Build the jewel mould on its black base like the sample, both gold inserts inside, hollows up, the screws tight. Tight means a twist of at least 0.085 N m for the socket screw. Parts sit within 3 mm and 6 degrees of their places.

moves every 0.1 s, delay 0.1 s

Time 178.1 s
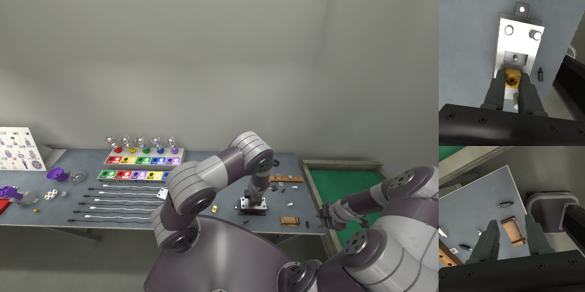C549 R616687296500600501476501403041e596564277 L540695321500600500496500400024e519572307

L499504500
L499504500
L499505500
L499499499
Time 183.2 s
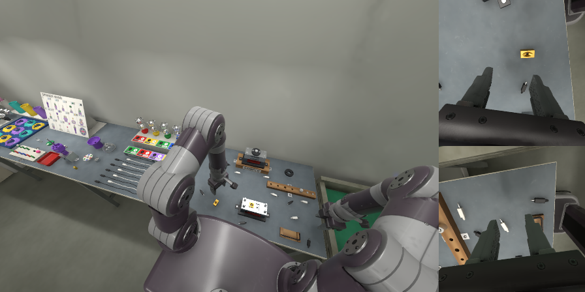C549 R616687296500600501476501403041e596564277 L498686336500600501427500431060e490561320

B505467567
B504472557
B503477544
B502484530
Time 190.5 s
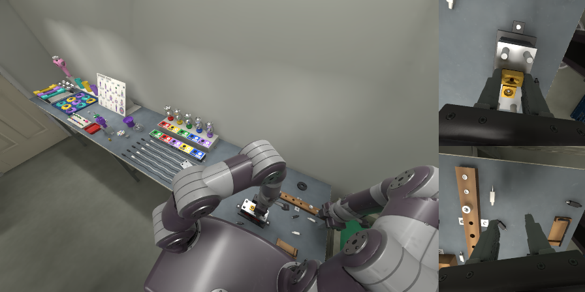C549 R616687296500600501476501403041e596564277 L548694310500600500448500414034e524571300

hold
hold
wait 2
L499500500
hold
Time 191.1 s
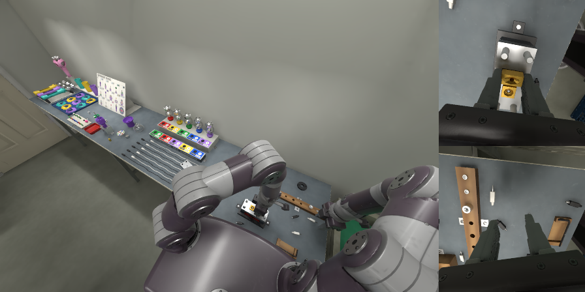C549 R616687296500600501476501403041e596564277 L548694310500600500448500414034e524572300

hold
hold
hold
L499500499
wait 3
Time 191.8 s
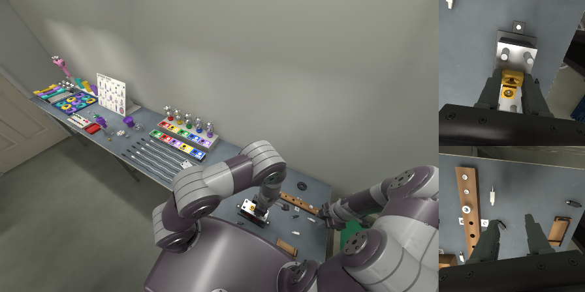C549 R616687296500600501476501403041e596564277 L548694310500600500448500414034e524572300

hold
L498500500
L498502500
L499503499
L499504499
L499504500
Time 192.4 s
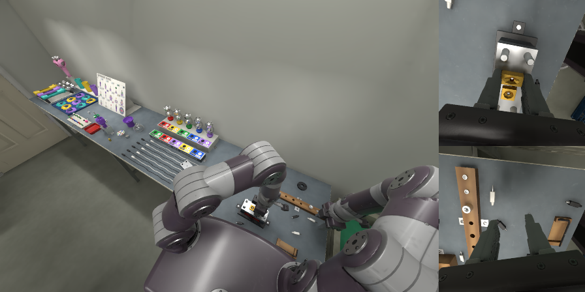C549 R616687296500600501476501403041e596564277 L548696310500600500448500414034e524573300

L498504500
L499504500
L499506500
L499499500
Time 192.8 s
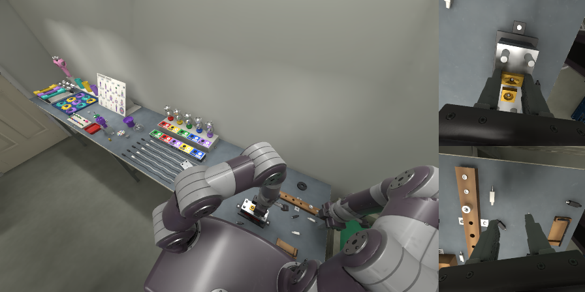C549 R616687296500600501476501403041e597565278 L549696311500600501449501414034e525574301

hold
hold
hold
hold
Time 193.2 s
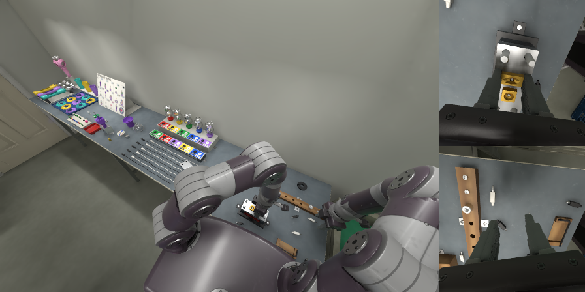C549 R616687296500600501476501403041e596564277 L548696310500600500448500414034e525573300

hold
L498500499
hold
hold
L499501499500500500540
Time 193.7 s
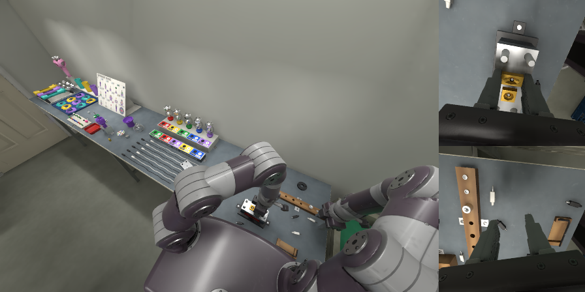C549 R616687296500600501476501403041e596564277 L548696310500600500448501414034e525573300

L499501499500500500540
L499500500500500500536
hold
hold
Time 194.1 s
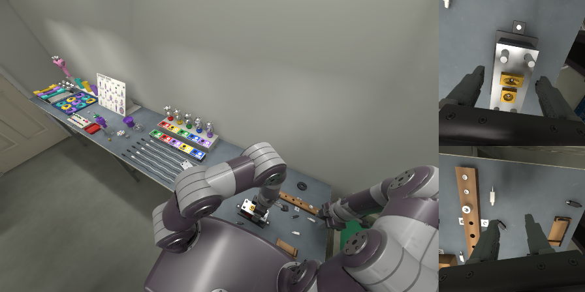C549 R616687296500600501476501403041e596564277 L548697310500600500448500414084e525574301

hold
L499494499
L498484499
L493477503
L483476511500501500500
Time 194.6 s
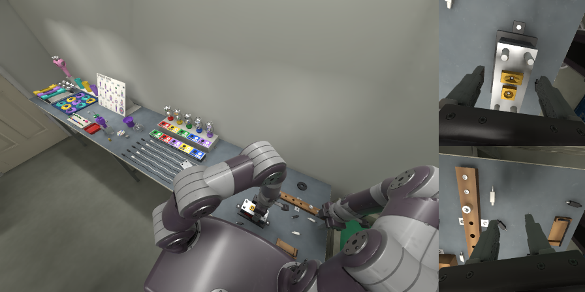C549 R616687296500600501476501403041e596564277 L548693310500600500448500414084e522569300

L469480521500503500500
L456486531500504500500
L447492537500504500500
L443498539500505500500
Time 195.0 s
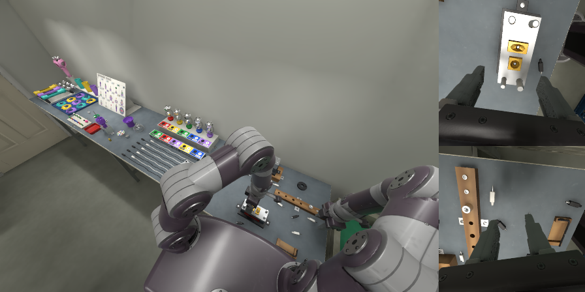C549 R616687296500600501476501403041e596564277 L537686319501600500446501416084e514563305

L442502539500505501500
L442505540501505501500
L443507540501505501500
L443508540501505501500
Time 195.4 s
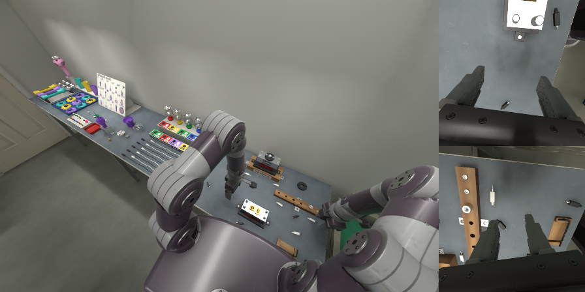C549 R616687296500600501476501403041e596564277 L512686337501600500439500421084e496563321

L443509540501504501500
L443511539501504501500
L443512539501505501500
L443513539501505501500
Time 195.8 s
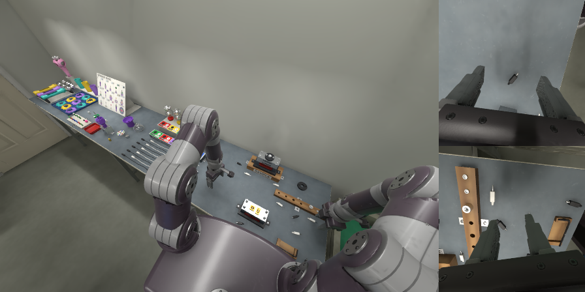C549 R616687295500600501476501403041e597564277 L492690351501600499435500424084e484566330

L444514539501505501500
L444515540501505501500
L446516538501504501500
L449518535501504501500
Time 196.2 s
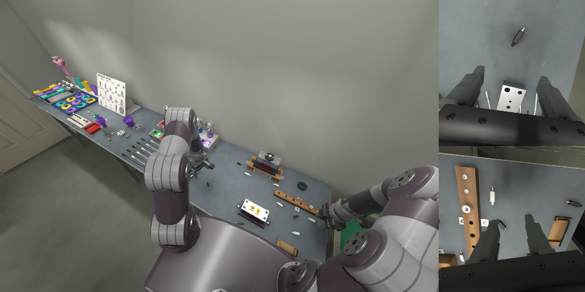C549 R616687295500600501476501403041e597564277 L466696369502600499429501430084e464577341

L459518528501503501500
L471516519501502502500
L484510511
L494505504501501501500
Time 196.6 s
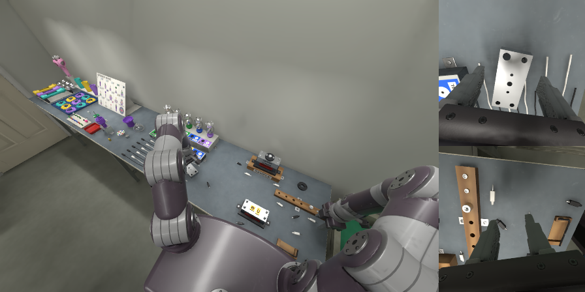C549 R616687295500600501476501403041e597564276 L452704379501600499426500432084e457585345

hold
hold
hold
hold
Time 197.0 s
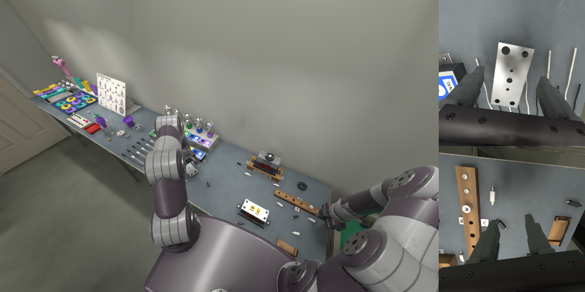C549 R616687295500600501476501403041e597564277 L451704380500600500426500433084e457586346

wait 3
L497502504501500500488
L494507508
L493514508500501500500
L495520506
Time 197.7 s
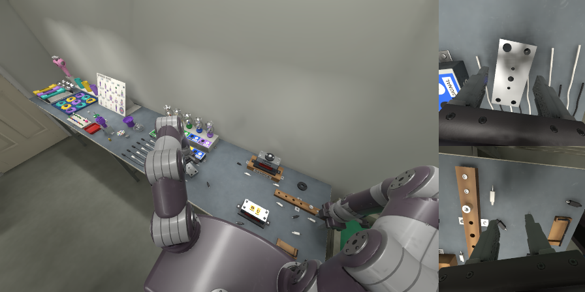C549 R616687295500600501476501403041e597564277 L450706382500600500426501433072e456588347

L497520503
L499515501
L499507499
L500502499
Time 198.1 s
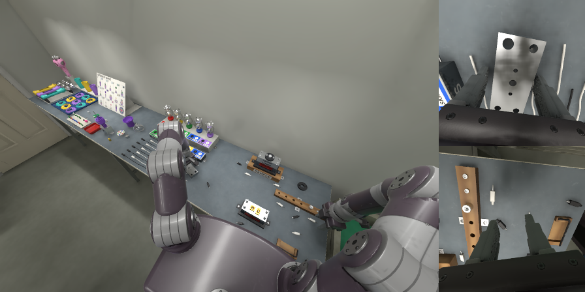C549 R616687295500600501476501403041e597564276 L449714383500600500425500434072e455596349

hold
hold
L500499499500500500460
L500499499500500500460
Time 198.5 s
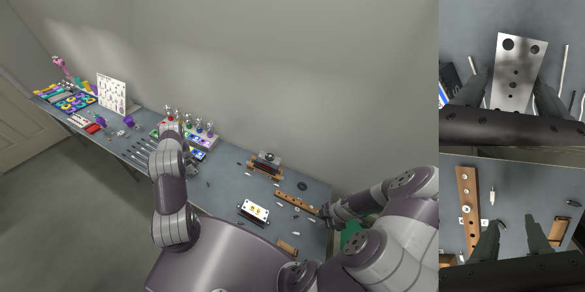C549 R616687295500600501476501403041e597564277 L448715383500600500425500434064e455596349

L500499499500500500460
L500499499501500500490
L500499499501500500490
L500499499500500500490
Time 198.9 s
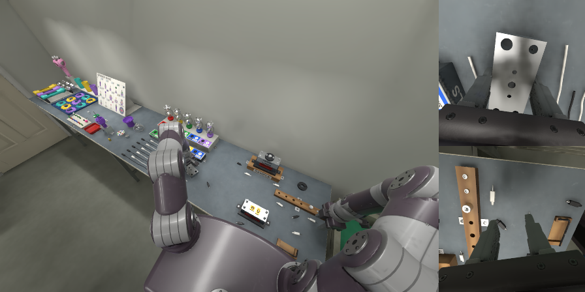C549 R616687295500600501476501403041e597564277 L448715383500600500425500433058e455596349

hold
hold
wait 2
L501490499
L503481497501503499500
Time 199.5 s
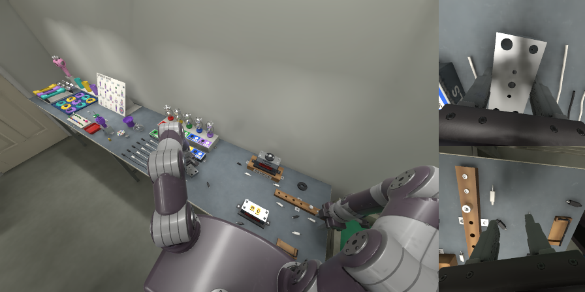C549 R616687295500600501476501403041e597564276 L449714383500600500425500433058e455595349

L514472490501512500500
L527468481500522500500
L539469473500531500500
L547472468500537500500
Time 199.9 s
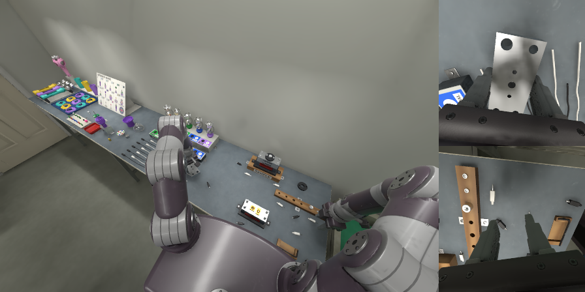C549 R616687295500600501476501403041e597564276 L458702377500600501410501457058e462583344

L550475466499540500500
L550477466499540500500
L549480466500540500500
L549482466500540500500
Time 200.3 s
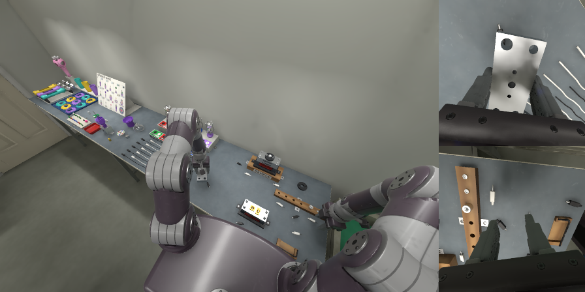C549 R616687295500600501476501403041e597564277 L479693363500600501401500513058e475571336

L550483465499540499500
L550483466499540499500
L549485466500541500500
L549486466500541500500
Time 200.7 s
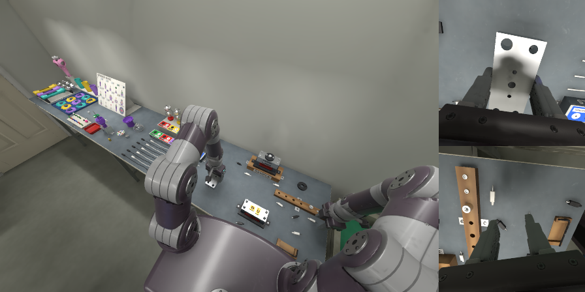C549 R616687295500600501476501403041e596564277 L497688352500600501419500559058e486566329

L550487466499540499500
L550487466499540499500
L549489466500540499500
L549490466500541499500
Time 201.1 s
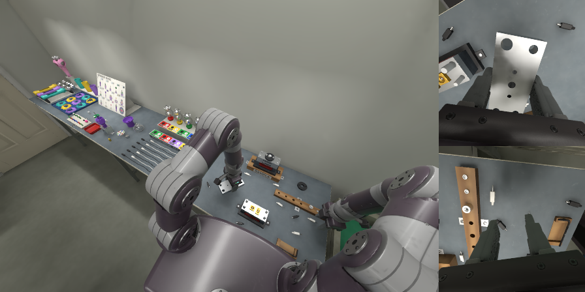C549 R616687295500600501476501403041e596564277 L520683336500600501472499596058e501561315

L550492466499541499500
L550494467499540499500
L547499468500538499500
L542504471500534499500
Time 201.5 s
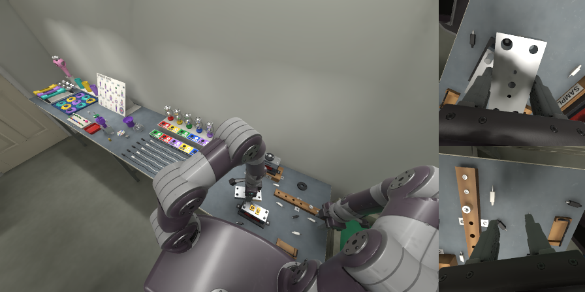C549 R616687295500600501476501403041e596564277 L537681325500600500522500598058e509561308

L530508479500525499500
L517510487500515499500
L507507494
L501502498500502500500
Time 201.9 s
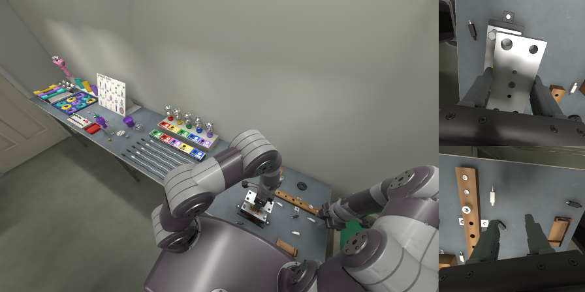C549 R616687296500600501476501403041e596564277 L548685317500600501551499586058e518566302

hold
hold
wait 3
L498498500
hold
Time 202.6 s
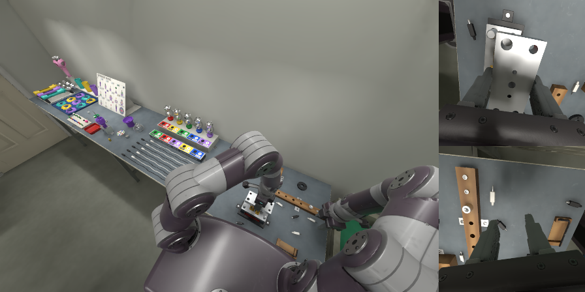C549 R616687296500600501476501403041e596564277 L549686317500600500551500586058e519566302

hold
hold
L498498498
L497498497
L495498495
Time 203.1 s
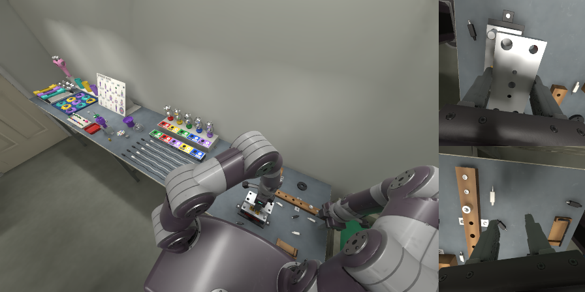C549 R616687296500600501476501403041e596564277 L548686317500600500551500586058e518566302

L495498495
L495498495
L496498495
L495498495
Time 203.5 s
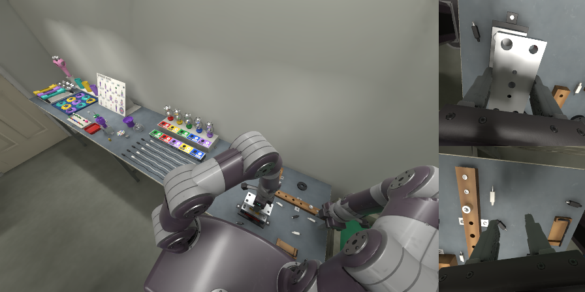C549 R616687296500600501476501403041e596564277 L547686315500600501551499586058e518566301

L495498495
L496499495
L496500495
L496501496
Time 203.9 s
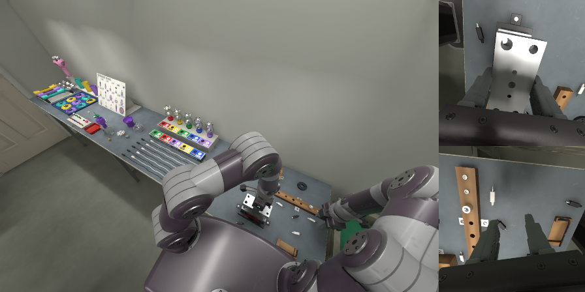C549 R616687296500600501476501403041e596564277 L545686313500600500551500586058e518565300

L497501497
L498500498
hold
L498499499
L498500499
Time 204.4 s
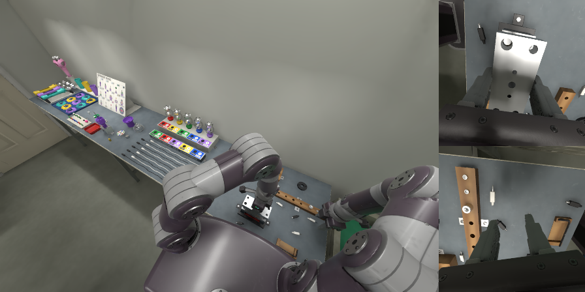C549 R616687296500600501476501403041e596564277 L545687312500600500551500586058e518566300

L498501499
L499502500
L499502500
L499503500
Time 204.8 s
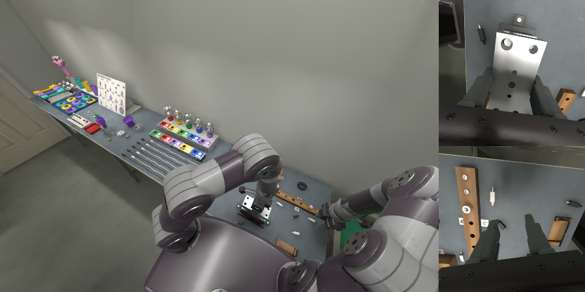C549 R616687296500600501476501403041e596564277 L545688312500600500551500586058e519567300

L499503499
L499503499
L499503499
L499503500
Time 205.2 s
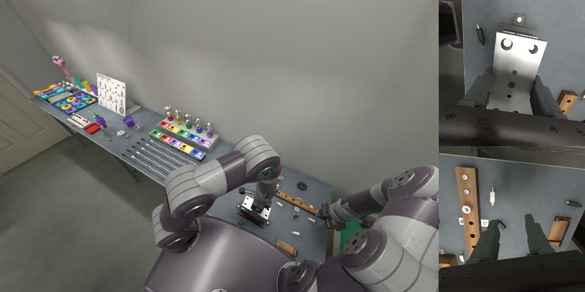C549 R616687296500600501476501403041e596564277 L545691312500600500551500586058e520569301

L499503500
L498503500
L498503499
L499503499
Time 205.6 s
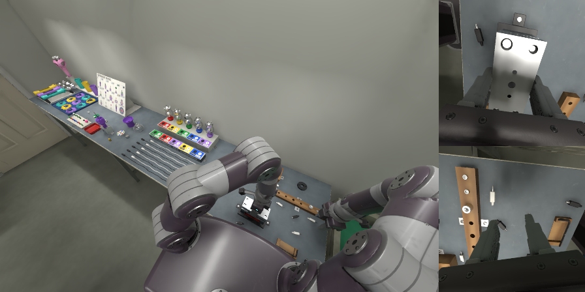C549 R616687296500600501476501403041e596564277 L545693312500600500551500586058e521570301

L499504499
L499498500
hold
hold
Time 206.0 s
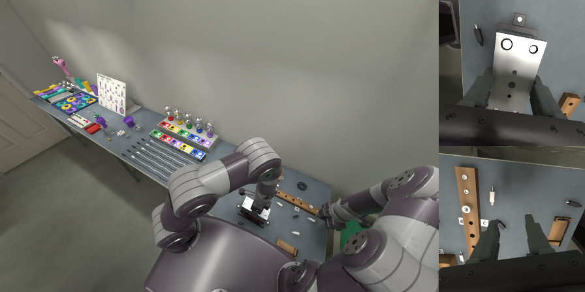C549 R616687296500600501476501403041e596565277 L545693313500600500551500586058e521570302

hold
hold
hold
L498499499
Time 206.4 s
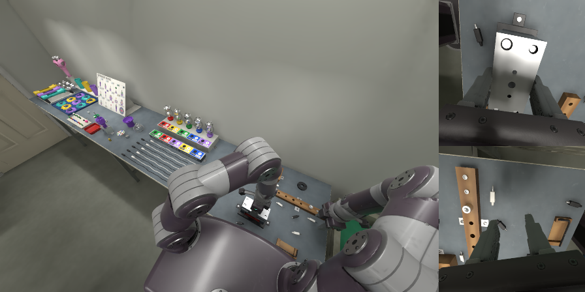C549 R616687296500600501476501403041e596564277 L545693312500600500551500586058e521570301

hold
hold
hold
L499500499
L498501498
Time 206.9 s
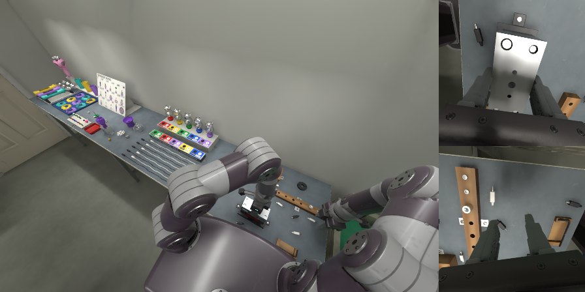C549 R616687296500600501476501403041e596564277 L545693312500600500551500586058e521570301

L499501498
hold
L499501499
L499501500
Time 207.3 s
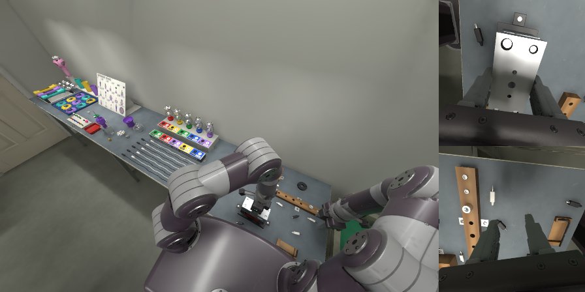C549 R616687296500600501476501403041e596564277 L545693312500600501551499586058e521570301

L499501501
hold
L498501501
hold
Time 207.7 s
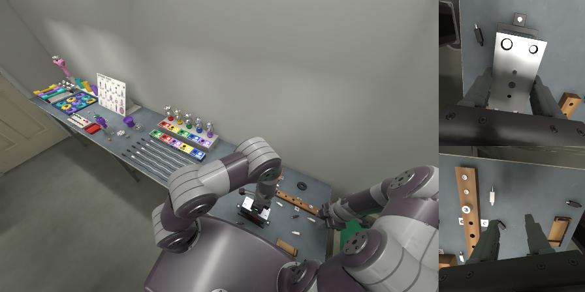C549 R616687296500600501476501403041e596564277 L545693313500600500551500586058e521571302

L497501500
L497501499
hold
L498501499
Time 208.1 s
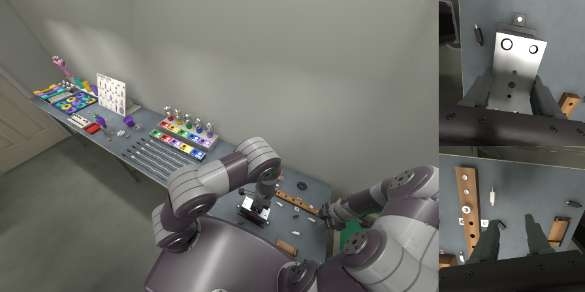C549 R616687296500600501476501403041e596564277 L545693313500600500551499586058e521570302

L499502499
L499504499
L498507500
L498509500
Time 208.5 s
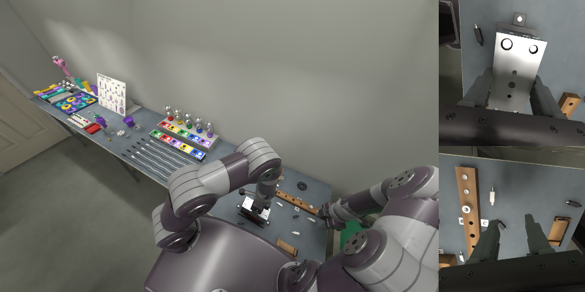C549 R616687296500600501476501403041e597565278 L545693313500600500551500586058e521571302

L499498500
hold
hold
hold
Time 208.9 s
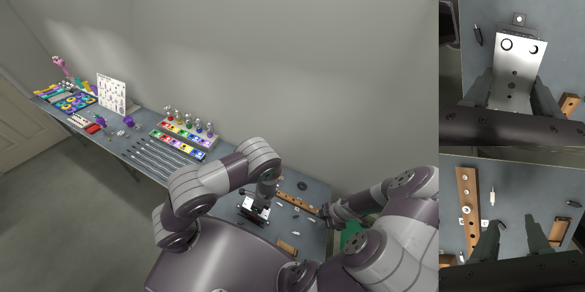C549 R616687295500600501476501403041e596564277 L545693312500600500551500586058e521571301

hold
hold
L498499499
hold
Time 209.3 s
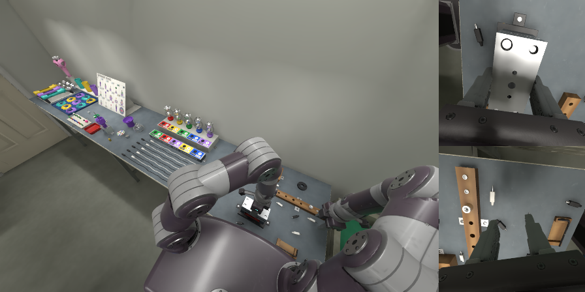C549 R616687296500600501476501403041e596564277 L545693312500600500551500586058e521570301

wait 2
L499499500
L501500500
L501500501
L500500501
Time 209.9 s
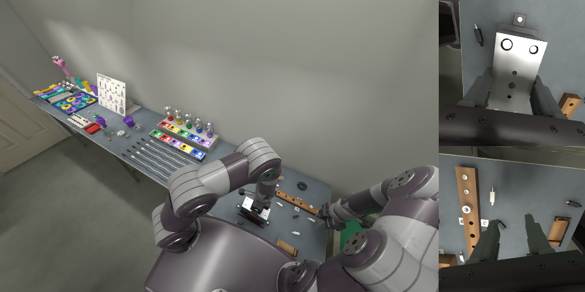C549 R616687296500600501476501403041e596564277 L545693313500600500551500586058e521571302

L498499501
L497498500
hold
L498498498
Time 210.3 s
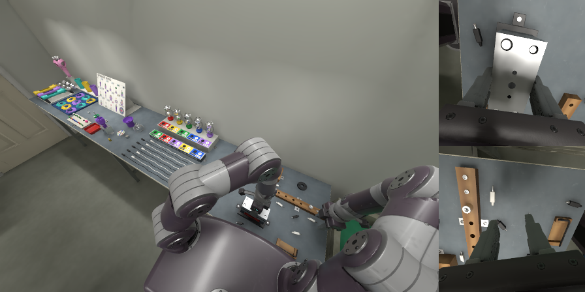C549 R616687296500600501476501403041e596564277 L545694313500600500551500586058e521571302

hold
L499498498
L500498498
L501498499
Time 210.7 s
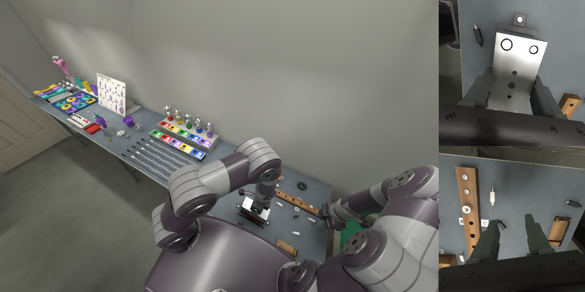C549 R616687296500600501476501403041e596564277 L545694312500600500551500586058e521571301

L500498500
L499498501
L498499501
L498501500
